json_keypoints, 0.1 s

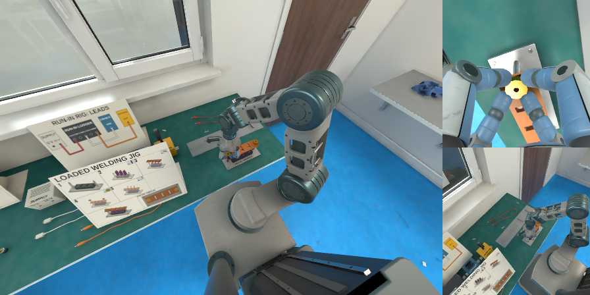R 351 -49 99, 0 0 -100, 48 -87 0, 23, tips 0 -21 156, 21 0 156, 0 21 156, -21 0 157. Base. Head -23 57. Camera 4 136 768, 50 -21 -84, -39 -92 0
{"arm": {"points": [351.3, -48.5, 218.7, 340.3, -30.0, 98.8, 361.0, -67.3, 98.7], "thumb": [0.0, -21.0, 156.3], "index": [21.0, 0.0, 156.1], "middle": [0.0, 20.7, 156.2], "ring": [-20.6, 0.0, 156.5]}, "base": [0.0, 0.0, 0.000], "head": [-0.399, 1.000]}

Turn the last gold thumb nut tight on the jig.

{"arm": {"points": [351.2, -48.4, 218.7, 338.9, -27.5, 98.8, 362.2, -69.5, 98.7], "thumb": [0.0, -24.0, 156.3], "index": [24.1, 0.0, 156.1], "middle": [0.0, 23.8, 156.2], "ring": [-23.7, 0.0, 156.5]}, "head": [-0.398, 0.999]}
